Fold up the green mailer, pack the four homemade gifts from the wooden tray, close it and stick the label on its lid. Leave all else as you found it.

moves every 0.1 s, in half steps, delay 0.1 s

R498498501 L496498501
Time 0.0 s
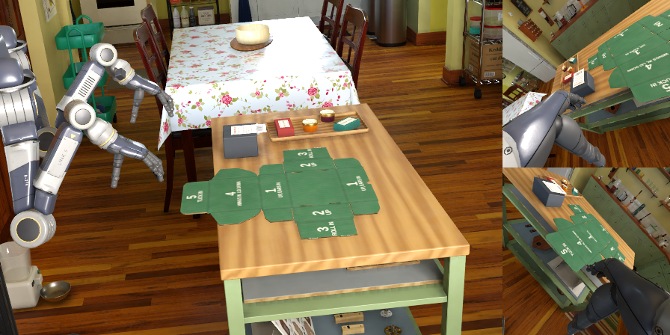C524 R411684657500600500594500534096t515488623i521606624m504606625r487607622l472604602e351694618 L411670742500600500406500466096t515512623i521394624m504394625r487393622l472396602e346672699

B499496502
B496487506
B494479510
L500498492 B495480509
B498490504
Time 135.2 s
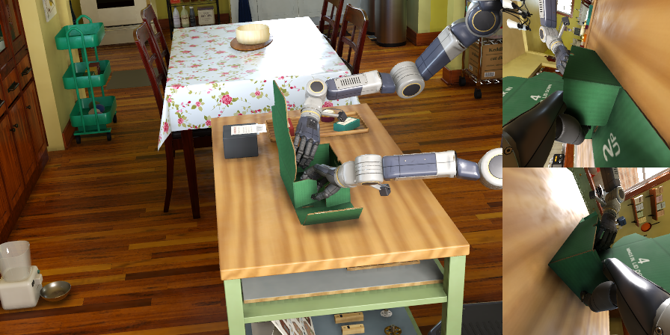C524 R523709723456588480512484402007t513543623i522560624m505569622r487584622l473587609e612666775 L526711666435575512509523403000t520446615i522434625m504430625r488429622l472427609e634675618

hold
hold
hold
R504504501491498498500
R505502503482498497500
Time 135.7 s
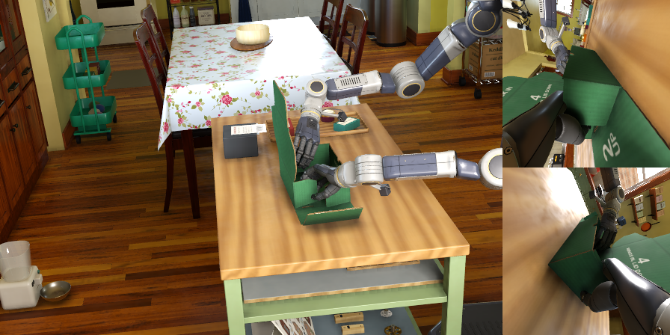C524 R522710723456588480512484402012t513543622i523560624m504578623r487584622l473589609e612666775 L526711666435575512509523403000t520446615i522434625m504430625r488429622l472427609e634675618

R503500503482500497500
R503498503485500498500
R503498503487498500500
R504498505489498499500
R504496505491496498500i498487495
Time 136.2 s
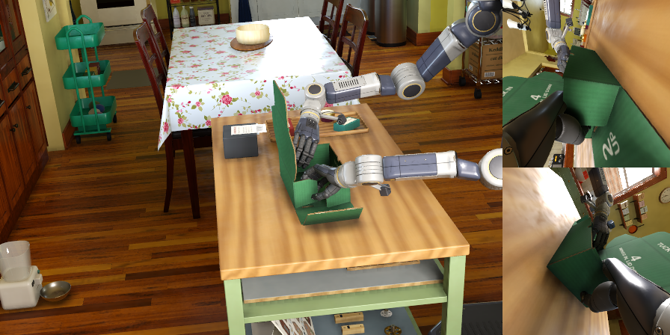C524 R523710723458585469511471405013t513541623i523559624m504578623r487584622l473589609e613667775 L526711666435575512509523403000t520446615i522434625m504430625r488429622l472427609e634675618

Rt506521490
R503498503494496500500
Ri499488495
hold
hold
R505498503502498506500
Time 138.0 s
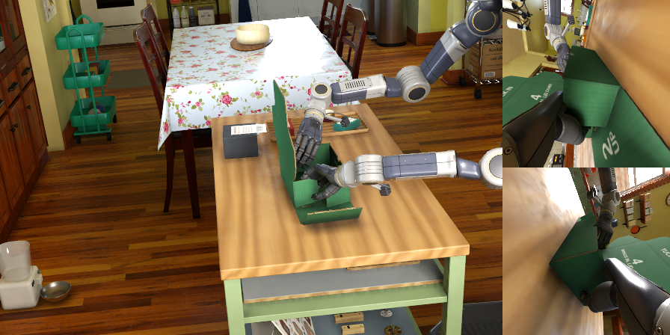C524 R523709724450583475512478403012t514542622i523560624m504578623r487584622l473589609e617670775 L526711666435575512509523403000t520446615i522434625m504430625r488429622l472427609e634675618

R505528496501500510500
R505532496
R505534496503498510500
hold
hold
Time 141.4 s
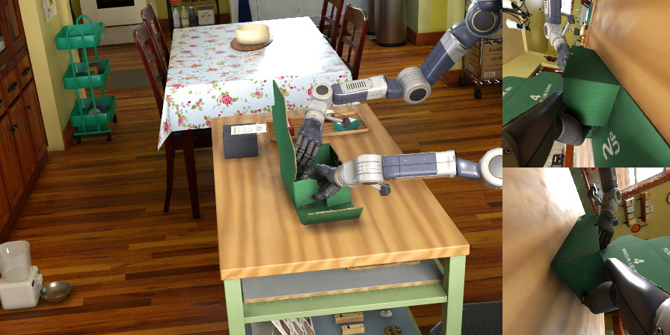C524 R523710724450583476511478403013t512541622i524562624m504576623r487582622l473586610e617671775 L526711666435575512509523403003t520448615i522432625m504428625r488427622l472425609e634675618

R507510494m500493500r500493500l499496500 L527442500t497532508i500484501m500485500r500486500l500485499
Rt501504499m500493500r500493500l499495500 L532420496502500499500t497538508i499477501m500481501r500480500l500481496
Rm500494500r500494500l500494500 L525408486509494489500t498540505i499474500m500478500r500480500l500480493e499480469
Rt501505498r500494500l500493500 L513404473518486478500t499532500i499482499m500481499r500481500l500486494
Rl500492500 L506410452532476467500t499520499m500488499
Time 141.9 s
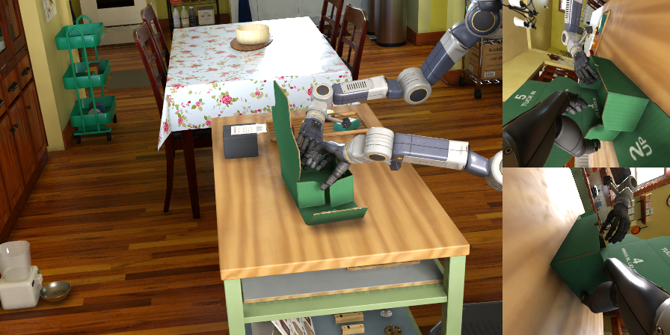C524 R523710723449582475512478403008t513542622i524562624m504566623r487571622l473577610e618671775 L533691664439578513514527405079t516496625i521402626m504402626r488401622l472400604e638674613

Rt501505498i499499499l500493500 L505426434543470464500t499511498i500495499
Rr500499500l500494500 L508468410542474481500t500505499
L511510390536480502500
Rt501506498l501496499 L510538388533484513500e546530515
Rl501495499 L508552403527488515500e529522514
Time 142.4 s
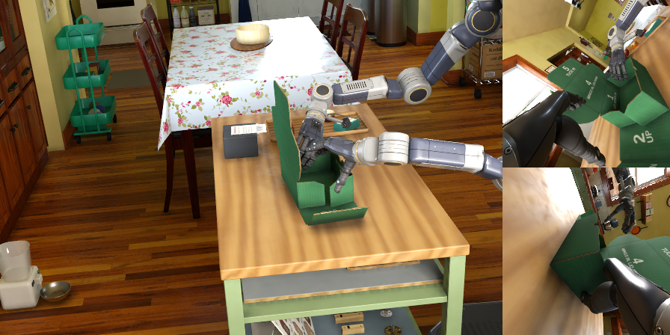C524 R523710723449582475512478403007t513542622i523562624m504566623r487568622l473571610e618671775 L535682641447579530538554425096t515512623i521394624m504393625r488393622l472396602e642674610

L504562444520494511500
R504510499t501507497 L502564485513498509500
Ri500498499l501495500 L500554508507500504500
Rt501508497l501494500 L502538512502500501500
Ri501498500 L501522510
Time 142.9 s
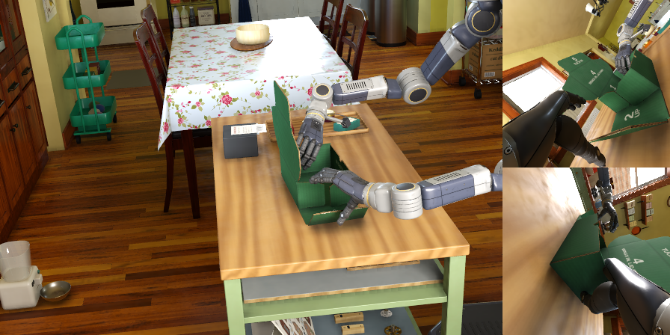C524 R523710723449582475512479403007t513542622i523562624m504566623r487568622l473570609e618671775 L535696632439569540536568436096t516512623i521394624m504393625r488393622l472396602e646679615

Rt501508497l501494499 L502512508
Rt501509497l501494499 L501506504
Rl501493499
Rt501509496
Ri499499499
Rt501510496
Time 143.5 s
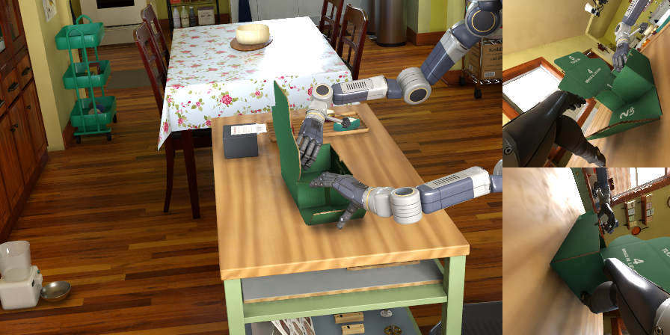C524 R523710723449582475513479403007t513542622i524561624m504566623r487568622l473569610e618671775 L535699633439569539536568436096t516512623i521394624m504393625r488393622l472396602e646680616

Rl500493498
Ri499498500l500492498 L503498503
L505498503
hold
Rl501493499
Rt501511497
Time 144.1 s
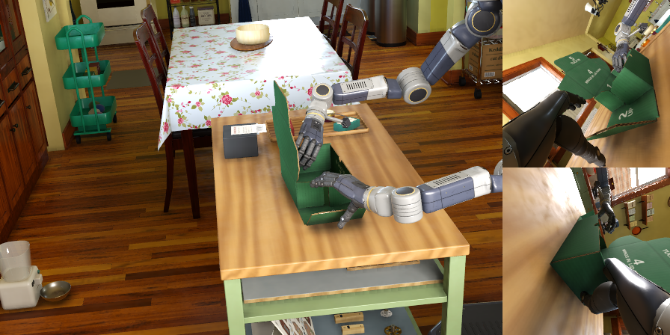C524 R523710723449582476513479403007t513542622i523561624m504565623r487568622l472568609e618671775 L536699633439569539536568436096t516512623i521394624m504393625r488393622l472396602e646680617

hold
Ri500499499
Rt501511496l501492499
Ri501499499 L502504508
L506518527502502501500
Rl501492499 L508528548503506503500
L503520558503508503500
L496508556504508501500t500501500e490500507
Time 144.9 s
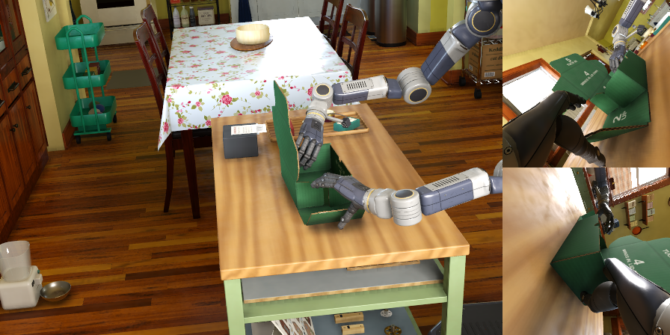C524 R523710723449582476513479403007t513542623i524561623m504565623r487568622l472568609e618671775 L537702639439568541534569436096t515512623i521394624m504393625r488393622l472396602e647681619

L494502543504508501500
Ri499498501 L496498528502506501500
L499490517502502501500
Ri499498500l501491499 L498478513502502501500
L498460515501502502500
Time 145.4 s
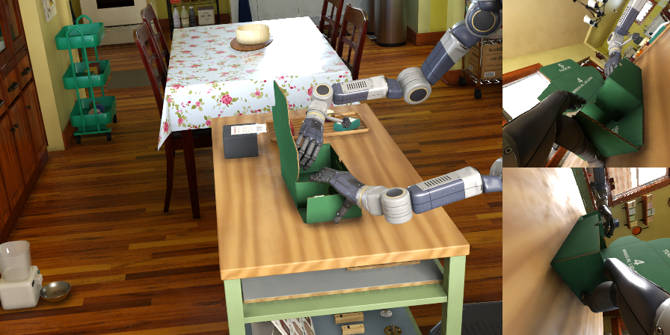C524 R523710723449582476513479403007t513542623i524561625m504565623r487568622l472568609e618671775 L535702649441566547529571436096t515514622i521394624m504393625r488393622l472396602e645681621

L498446520501502504500t501497501
L496444528504502505500t502495502
Ri500499499 L495448539506504507500t503492503
L494458548511504509500t505490504
Rt501512495l501494498 L492470550516504510500t506488504e491502513
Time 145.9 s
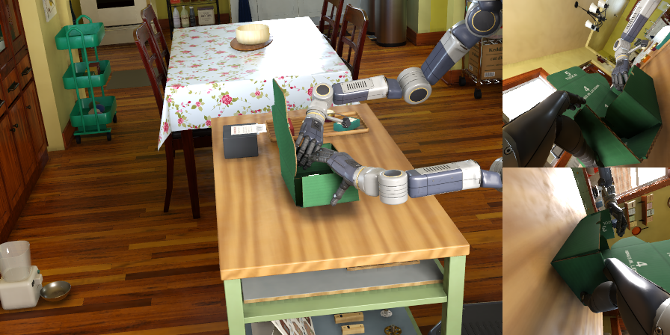C524 R523710723448582476513479403007t513541623i523561624m504565623r487568622l472566610e618671775 L534690655440563549525573437096t511519620i521394624m504393625r488393622l472396602e644681621

L494484548520502511500t506490503e493504517
Ri500501500 L494496543520500511500t506492503
Rl502495499 L496500535515500508500t504496502
Rt501512495 L497502526508502506500
Ri500499500l502495499 L498502515t502499500
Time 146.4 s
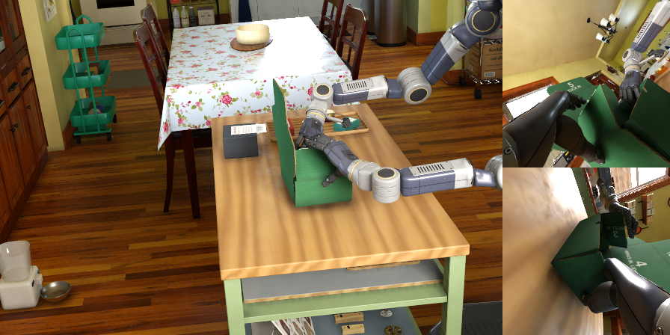C524 R523710723448582476512479403007t513541622i524562624m504565623r487568622l472566609e618671775 L532685667436550558518583448096t517508624i521394624m504393625r488393622l472396602e643682626

Rl502495499 L498502509502500501500t501500500
Rt501513495 Lt500501500
Rl503495499
Lt499500500
Rl503496499
hold
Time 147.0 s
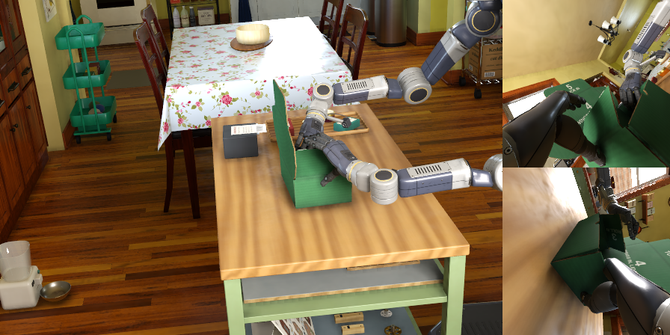C524 R523710723448582476512479403007t513541622i524561624m504565623r487568622l474567609e618671775 L532685669436548559516585449096t516511623i521394624m504393625r488393622l472396602e642683627

Rl502496500 Lt501500500
Lt501500500i500501500m500501500l500501500
Li500499500m500510501r499506501l499507504
Rt501513495l501497499 Li501510503r498510502l497508505
Lt500499500m499510501r498510502l497509504
Li501510503m499510500r499510502l498509504
Li500510502m500510500r500510501l499509503
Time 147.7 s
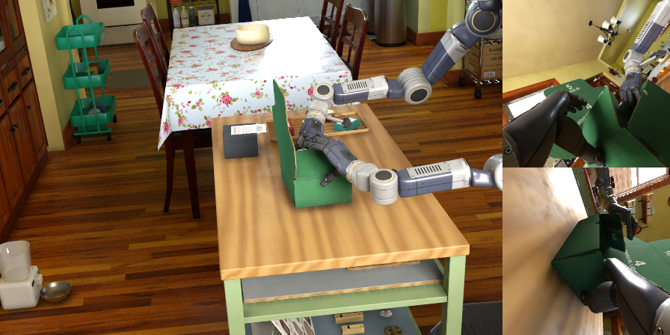C524 R523710723448582476512479403007t513542622i524562624m504565623r487568622l474567609e618671775 L532685669436548559516585449094t516512623i522402627m504404626r486402624l470405607e642683627

Rt501513495 Lm500509499r501510501l499507502
Rl500497500 Lm500508500r501510500
Li500503500m500507500r501510500l500503500
Rl500498500 Lm500507500r501510499l501503500
Ri500499500 Li500502500m500507500r501509499l501503500
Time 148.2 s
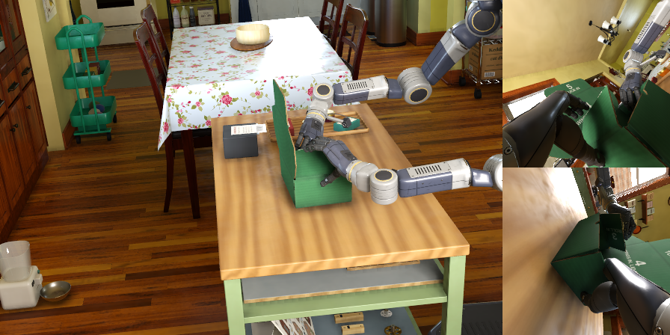C524 R523710723448582476512479403007t513542622i524562624m504565623r487568622l474568609e618671775 L532685669436548559516585449082t515512623i522413629m503418626r487418625l468416610e642683627

Li500505500m500507500r500507499l502504500
Rt501513495 Lm501507500r500505499l502504500
Li500504500m501507500r500503499l501504500
R502500499500500500500 Li499504500r500502499l501504500
Lr500502498l501504500
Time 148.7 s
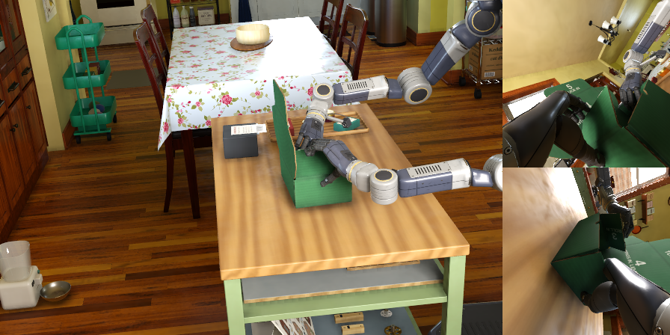C524 R523710723448582476512479403007t513542622i524562624m504565623r487568622l474568609e618671775 L532685669436548559516585449073t515512623i522418629m504429626r487429623l471422610e642683627

L502498499
R502500499 Li500502500l501502500
Ll500502499
R502498499500500500500t501512496
Rl500497500 Ll500502499
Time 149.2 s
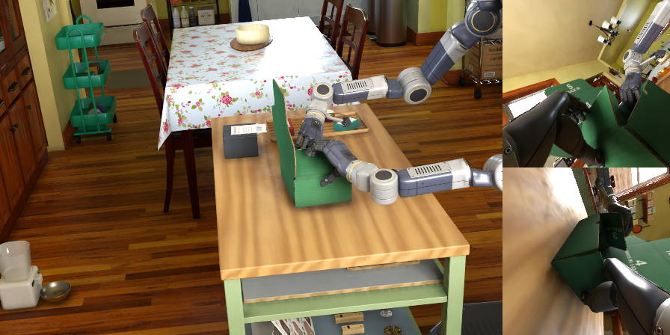C524 R523710723449583477511480403006t513543622i524562624m504565623r487568622l474568609e618671775 L532685669435548559516585449070t515512623i521422629m504432626r487431621l472427610e642683627

Ri499497499
Ll501501500
R502498499500500500500t502511495l500497499
Rm500499499
Rt502510496l499497499
Ri500496499
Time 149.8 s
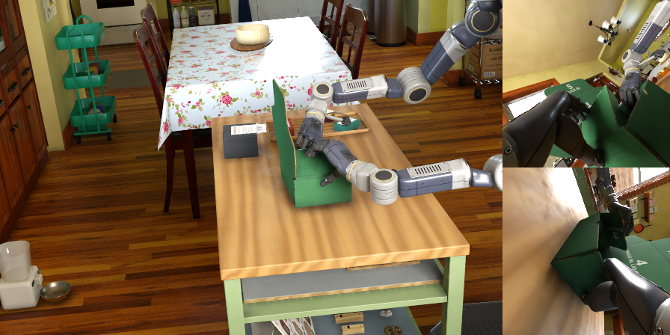C524 R523710723450583478511481402006t513543622i523562624m504565623r487568622l473568609e618671775 L532685669436548559516585449070t515512623i521423629m504432626r487431621l473429609e642683627

R502498501i500495499m500499500r500499500l499496500 L501500502498500501500i500501499
Rt502504497i500501499m500505500r500505500l500501500 L500502506491502498500
Rt501503497i500502499m500506500l501502500 L497504511482504495500i500502499
Rt501502498i500503499m500504500l501503500 L495508518466508491500i500504499
Rt501501499i500503500l500503500 L492512523453512489500i500505499
Rt501500499l500503500 L495516525447512491500i500506499
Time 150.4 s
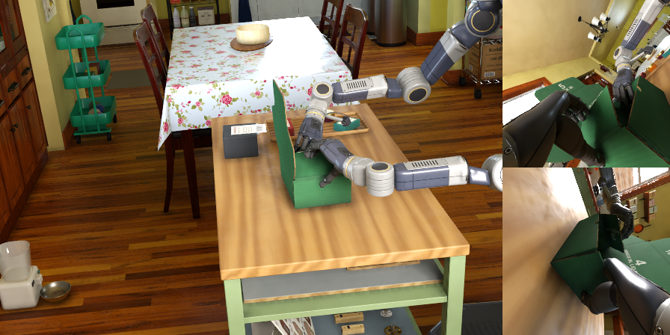C524 R523710724449583478511481403011t513542621i524564623m504570623r487573622l474570609e618671775 L531687671440559554517575437069t515512623i521425627m504432626r487431621l473429609e640681624

Rl499502500 L501522523448510493500i500506498e462462463
Rt500499500 L504526520448508495500i500505498
Rt500499501 L504528513449506497500i500504498
Rt500498501 L503530510453504497500i500503498
L501534504456502499500i500501499
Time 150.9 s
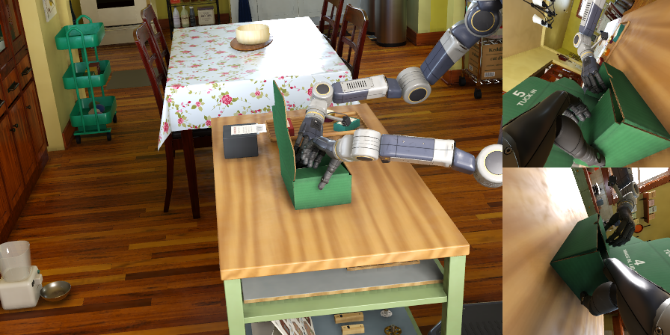C524 R523710723449583478511480403013t514540621i524566624m504570623r487573622l473573609e618671775 L530694675448582523514534407064t515511623i521433625m504432626r487431621l473429609e630671615

Rt500489501i500503501m500501501 L502534499461502503500i501498501
Rt501486502i499505502m500501502l500501500 L503532497470502505500
Rt501487502i498505501m500501502 L504528493483500505500
Rt501491501m500501501 L506522486495498506500i500499501
Rl499501500 L506522477511498507500i499500501
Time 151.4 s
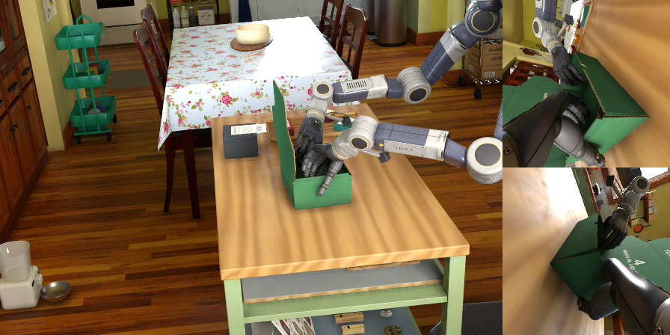C524 R523710724449583478511480403029t514527624i523571625m504571625r487573622l473574609e618671775 L530703674446584497513505401065t515512623i522432625m504432626r487431621l473429609e626668614

Ri499501500 L506516471521500508500
L506512473521500508500i498502500
L504504480517498507500i499503499
Rt500499500 L503498489510498505500i499505498
L501498496i501505498
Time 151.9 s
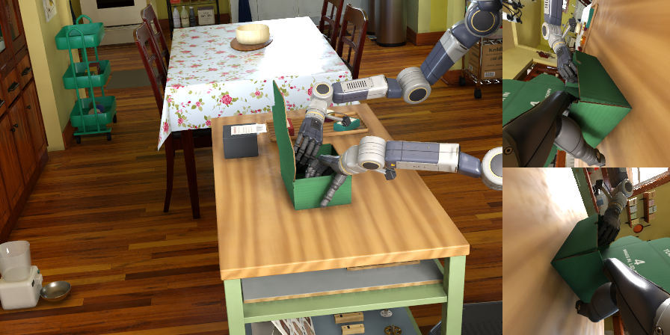C524 R523710723450583478511480403035t515522624i521572625m504572625r487573622l472575609e618671775 L531706668441580508513519403066t515511623i520430626m504432626r487431621l473429609e635674615

Ri500500501 Li502506498e496494495
Li502506498
Li502505499
Lt501498501i500505500m500501500r500502500l500501500
Lt503484502i499501501m499509499r499508500l500510500
